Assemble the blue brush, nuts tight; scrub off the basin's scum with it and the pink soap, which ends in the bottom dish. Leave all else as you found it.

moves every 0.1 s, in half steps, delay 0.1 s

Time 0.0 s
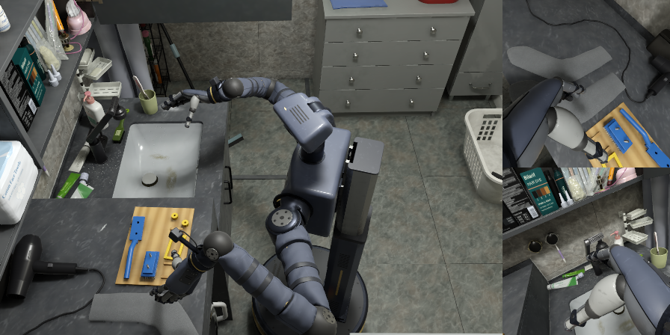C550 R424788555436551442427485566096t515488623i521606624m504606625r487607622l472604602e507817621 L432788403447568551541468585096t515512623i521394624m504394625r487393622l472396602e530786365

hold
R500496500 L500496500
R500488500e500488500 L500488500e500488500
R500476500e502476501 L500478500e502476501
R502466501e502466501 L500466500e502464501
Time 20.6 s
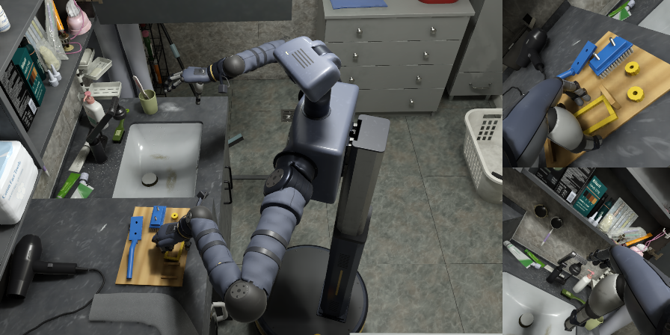C550 R429779570450587502413450504096t515488623i521606624m504606625r487607622l472604602e524775628 L430820443499600500598501482060t515491625i524415626m506415625r490460566l479461560e488753367

Lt500496500i500502500m500502500
Lt500490499i499504499m500505499r500499498l500499498
Lt501483497i499507499m500508498r500500497l501500497
Lt501482497i499510499m500510498l501499497
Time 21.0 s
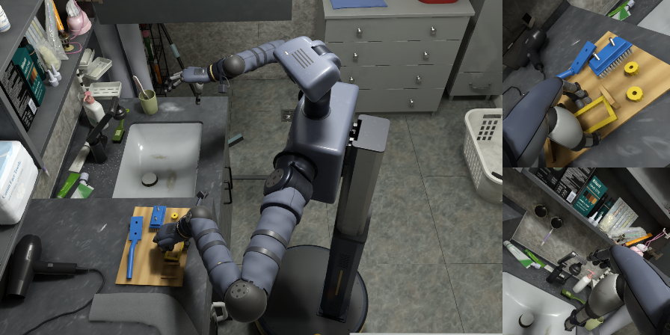C550 R429779570450587502413450504096t515488623i521606624m504606625r487607622l472604602e524775628 L430820443500600500598500482048t515484625i524420626m506420625r490460565l479461559e488753367

Lm500510498r500500497l501499497
Lt501484497i500509499r500500497
Ll500500498
Lr500500497l500500498
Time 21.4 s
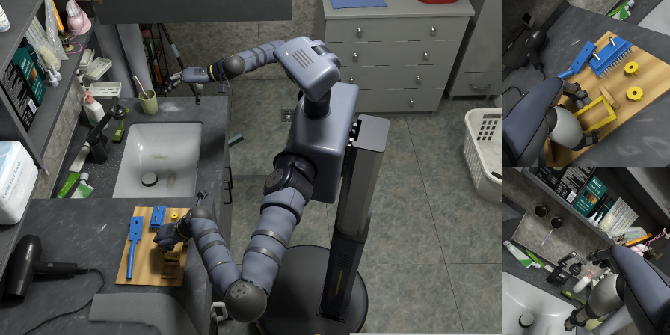C550 R429779570450587502413450504096t515488623i521606624m504606625r487607622l472604602e524775628 L430820443500600500598500482043t515481624i523423625m506423625r490460562l479460555e488753367

Ll500500498
L502498501
L502484501r500499498l500499498
L500464500
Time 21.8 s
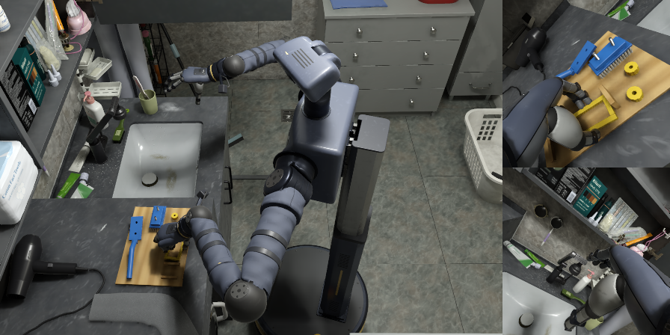C550 R429780570450587502413450504096t515488623i521606624m504606625r487607622l472604602e524775628 L430819443500600500598500482043t515481624i524423625m507423625r490460559l479460553e488753367

L500442500
L497428503t501485497i499507499m499508499r499499499l500499499
L482434515498498499500
L461450533498496499500
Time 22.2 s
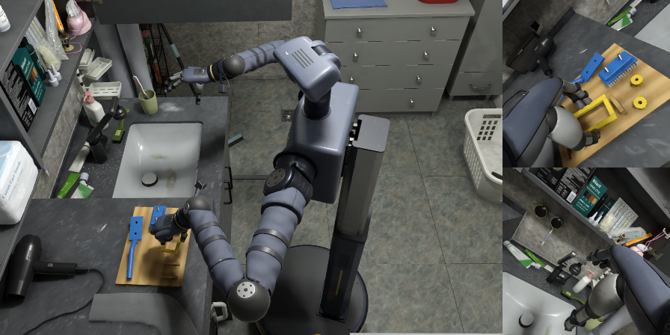C550 R430779570450587502413450504096t515488623i521606624m504606625r487607622l472604602e524775628 L429807444500600500598500482043t515481624i524423625m506423625r490459557l478458552e490751366

L436476556501492498500r500499499
L421498574501490498500t500486497
L439510589500488500500m500507498r500499499
L466512592499486502500e404560587
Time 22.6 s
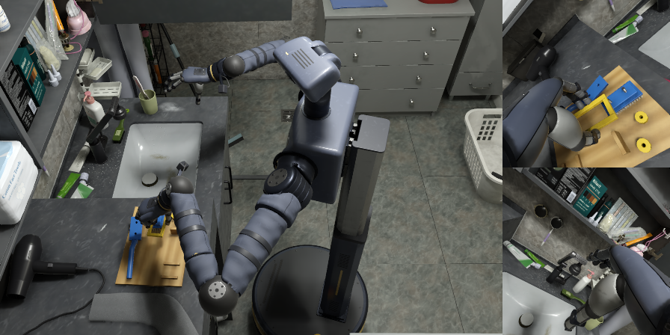C550 R429780570450587502413450504096t515488623i521606624m504606625r487607622l472604602e524775628 L416803457501600500599499488043t515481624i523423625m506423625r490458556l478458551e471765376

L488514570499488502500e436538567
L501514540e467520539
L503512516
hold
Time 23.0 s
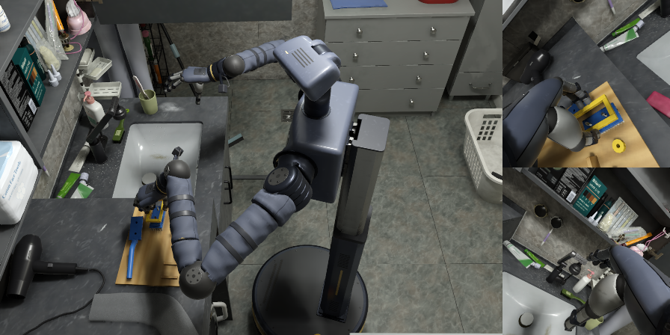C550 R430780571450587502413450504096t515488623i521606624m504606625r487607622l472604602e524775628 L414806470501600500600499494043t515482624i523423625m506423625r490457556l478458551e457774390

hold
hold
L499510502
L497520501
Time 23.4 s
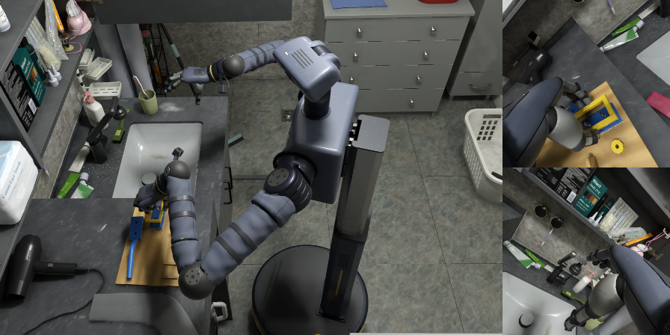C550 R429780570450587502413450504096t515488623i521606624m504606625r487607622l472604602e524775628 L413806470500600501600500494043t515482624i523423625m506423625r490457556l478458551e456774390

L498528499
L498526499
L499516497
L500504500
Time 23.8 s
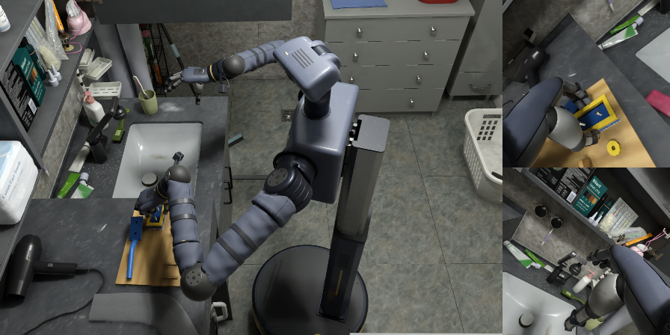C550 R429779570450587502413450504096t515488623i521606624m504606625r487607622l472604602e524775628 L413811470501600500600499494043t515482624i523423625m506423625r490457556l478458551e457776390

hold
hold
L500500500
L500504500
L501510503501500498500
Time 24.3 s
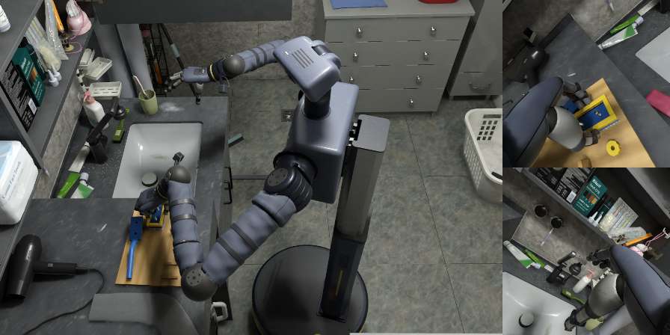C550 R429779570450587502413450504096t515488623i521606624m504606625r487607622l472604602e524775628 L413812470500600500600500494043t515482624i523423625m506423625r490457556l478458551e457776390

L501512503
L501514503t501485497m500508498
L500516500t502484497i499508499m500509498
L498498499
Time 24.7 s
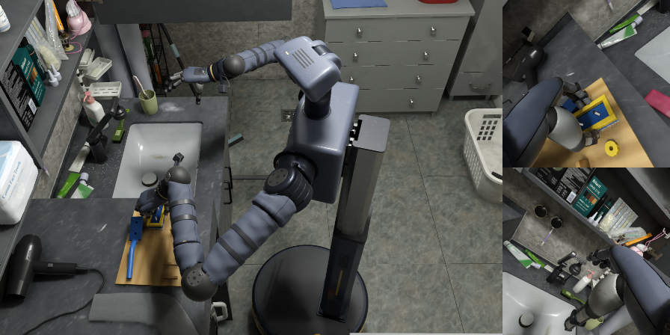C550 R430779570450587502413450504096t515488623i521606624m504606625r487607622l472604602e524775628 L413813470501600501600499494043t514481624i523423625m506423625r490457556l478458551e457777390

hold
hold
Li500508499
hold
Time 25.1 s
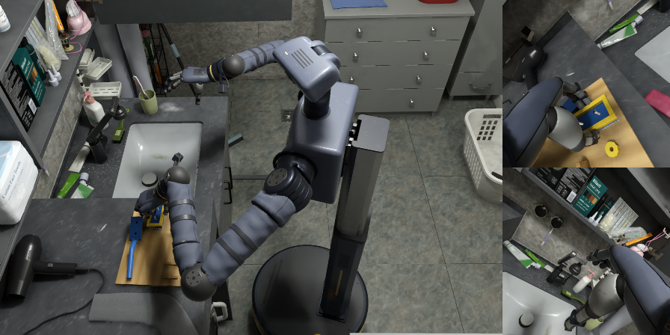C550 R429780570450587502413450504096t515488623i521606624m504606625r487607622l472604602e524775628 L413813470501600501600499494043t515481624i523423625m506423625r490457556l478458551e457777390

hold
hold
L502504501501500503500
L504506499
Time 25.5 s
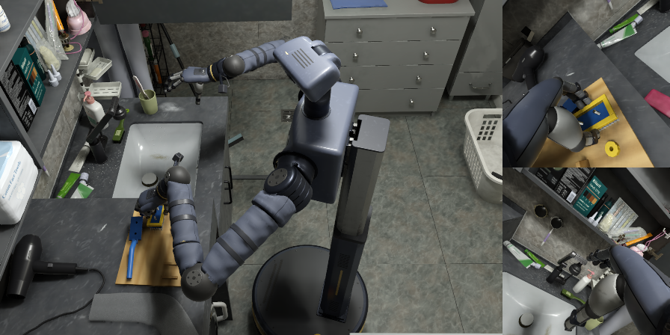C550 R429779570450587502413450504096t515488623i521606624m504606625r487607622l472604602e524775628 L413813470501600501600499494043t515481624i524423625m506423625r490457556l478458551e457777390

L503506499
L501504498
L503504499500502500500
hold
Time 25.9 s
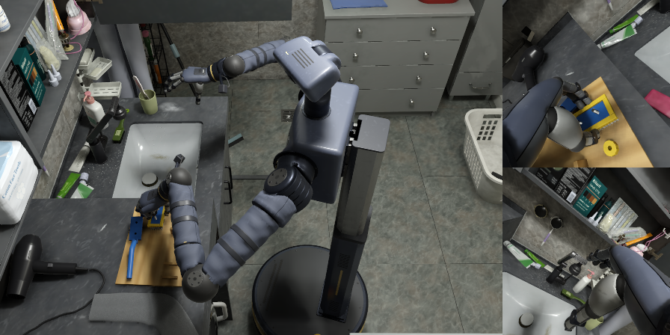C550 R429779570450587502413450504096t515488623i521606624m504606625r487607622l472604602e524775628 L413814470500600501600500494043t515481624i524423625m506423625r490457556l478458551e458777390

L501500503500502500500
L501500503
L501502504500498500500
L499504502500496500500
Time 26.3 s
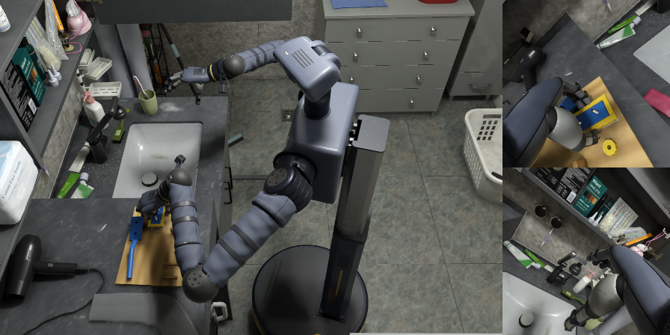C550 R429779570450587502413450504096t515488623i521606624m504606625r487607622l472604602e524775628 L413814470500600501600500493043t515481624i524423625m506423625r490457556l478458551e458777390

L497502501500496500500
L496502499500496500500
L497504497500500500500
hold
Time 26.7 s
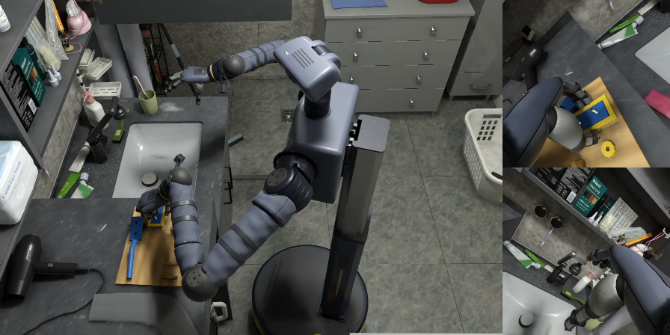C550 R430779570450587502413450504096t515488623i521606624m504606625r487607622l472604602e524775628 L413814470500600501600500496043t515482624i524423625m506423625r490457556l478458551e458778390

L501502496500504500500
L501504496500504500500
L501504498
hold
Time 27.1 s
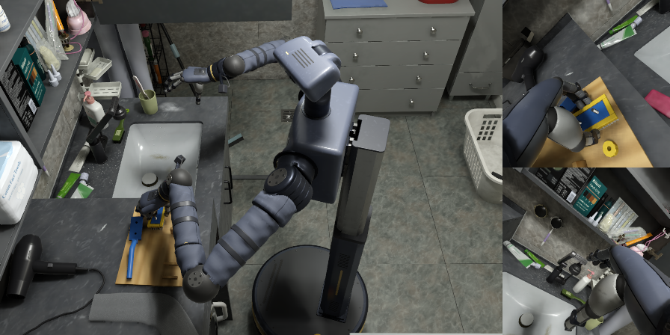C550 R430779571450587502413450504096t515488623i521606624m504606625r487607622l472604602e524775628 L413815470499600501600501493043t516482624i524423625m506424625r490457556l478458551e459777389

L502504501
L502504501499498497500
hold
L500504500
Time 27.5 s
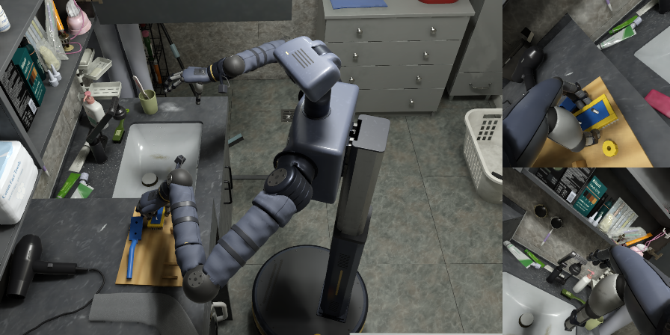C550 R430779570450587502413450504096t515488623i521606624m504606625r487607622l472604602e524775628 L413815470499600501600501494043t516482624i524423625m506424625r490457556l478458551e458778390

L500504500500500500500
hold
hold
L500500500500500500500t500490499i499505499m500505499
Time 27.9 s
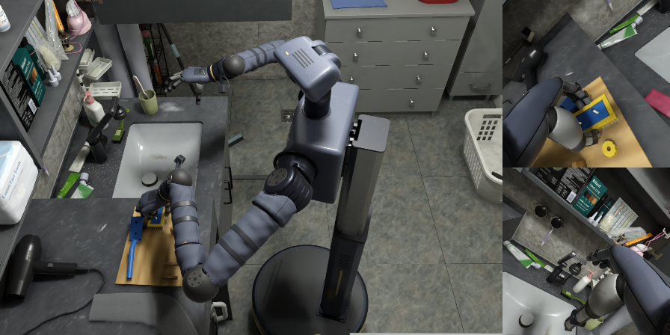C550 R430779570450587502413450504096t515488623i521606624m504606625r487607622l472604602e524775628 L413815470499600501600501494043t516482624i524424625m506424625r490457556l478458551e458778390

Lt500498500i500501500m500501500
Lt500501500i500499500m500499500
Lt500502500i500497500m500497500
Lt500503500i500496500m500496500
Lt500504500i500496500m500496500
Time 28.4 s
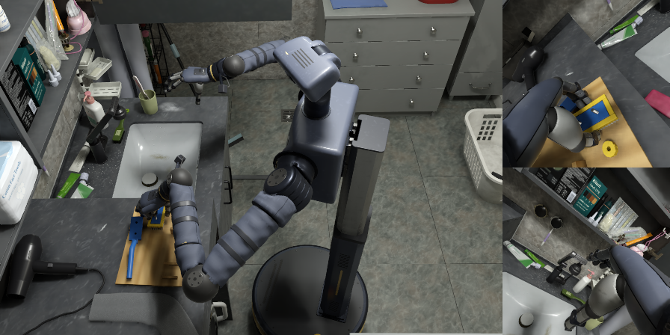C550 R429779570450587502413450504096t515488623i521606624m504606625r487607622l472604602e524775628 L413815470499600501600501494048t515484624i524421625m506421625r490457556l478458551e458778390

Lr500501502l500501501
Lr500501504l500502503
Ll501502506
Lt500501500r500501506l500501504
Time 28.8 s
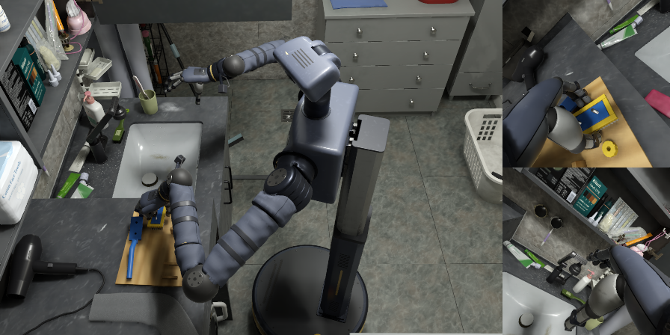C550 R429779570450587502413450504096t515488623i521606624m504606625r487607622l472604602e524775628 L413815470499600501600501494054t515488624i524418625m507418625r490459559l478460553e458778390

L500494500l500500502
L500480500501500498500r500501505l500500502
L494466494503500499500t500498500i500501500l501501503
L478456478506496500500t500493500i500503500m500503500
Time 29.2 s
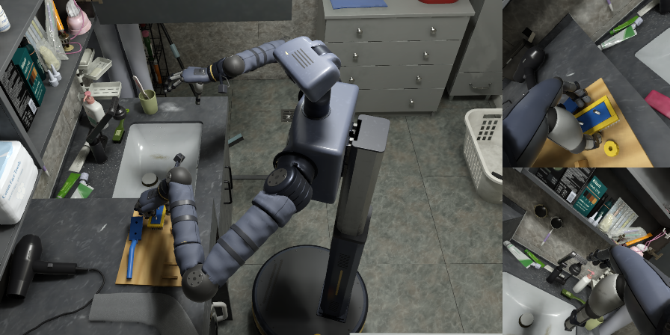C550 R429779570450587502413450504096t515488623i521606624m504606625r487607622l472604602e524775628 L413812470500600502600500494055t515488624i524418625m507418625r490460564l478460557e458777390

L460462458513492500500t500498500i500501500m500500501r500500501
L441486439520490498500t500493500i500504500m500504500r500500499
L437506433522490497500t500502500i500501500m500501500r500500501
L449510446517492500500
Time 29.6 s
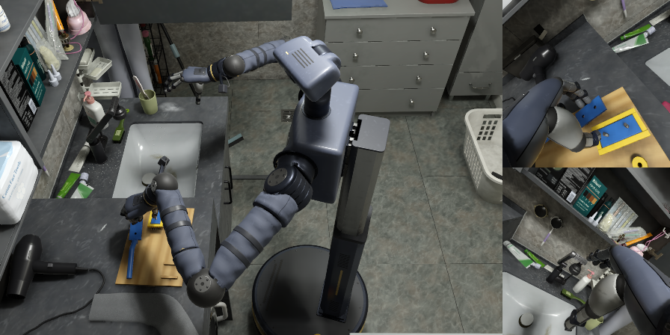C550 R430779571450587502413450504096t515488623i521606624m504606625r487607622l472604602e524775628 L403807461501599512600499500047t515483624i524421625m507420625r490460565l479461559e462772384

L468508470510494501500i500499500r500500501
L487504489
hold
L502500501500500500500
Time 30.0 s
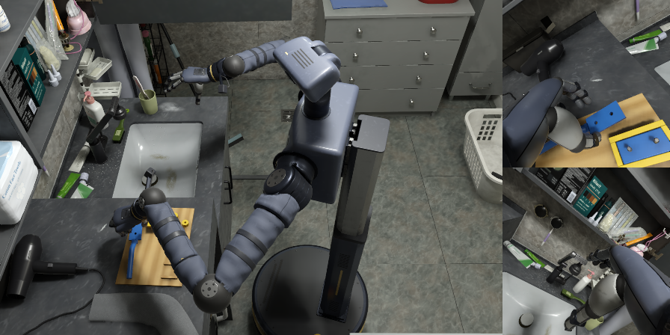C550 R429780570450587502413450504096t515488623i521606624m504606625r487607622l472604602e524775628 L397808455500598518600499503050t515486624i524421625m506421625r490460566l479461559e467770380

hold
hold
L500514500
L499528502501500498500
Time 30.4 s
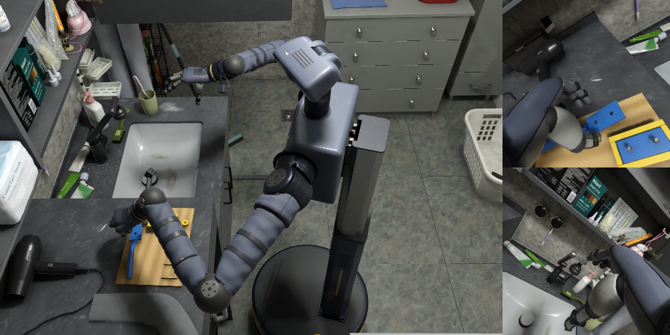C550 R429779570450587502413450504096t515488623i521606624m504606625r487607622l472604602e524775628 L397808455500598519600499503050t515486624i524421625m506421625r490460566l479461559e467770380

L499540502
L500542500
L500538500
L500532500
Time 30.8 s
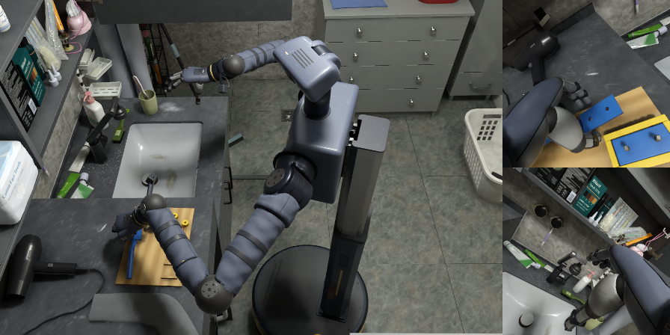C550 R429780570450587502413450504096t515488623i521606624m504606625r487607622l472604602e524775628 L397817455501598519600498503050t515486624i524421625m506421625r490460566l479461559e468772380

L500518500
L502506501
hold
Lt500495500i500504500m500503501
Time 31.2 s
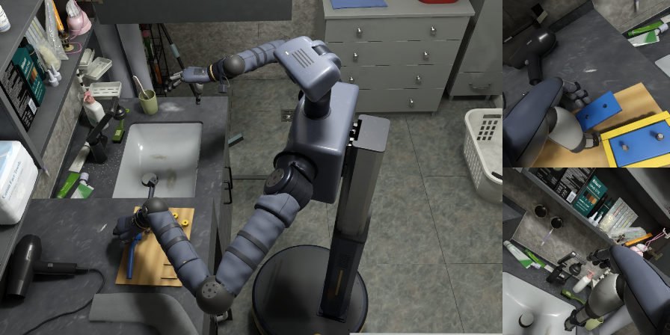C550 R430779570450587502413450504096t515488623i521606624m504606625r487607622l472604602e524775628 L397819455500598519600499503050t515486624i524421625m507421625r490460566l479461559e468774380

Lt500493500i500507500m500507501
Li500503500m500502500r500500499
Lt501485498i499507499m499508499r500500497l500499498
Lt502477495i499511498m499511497l501500497
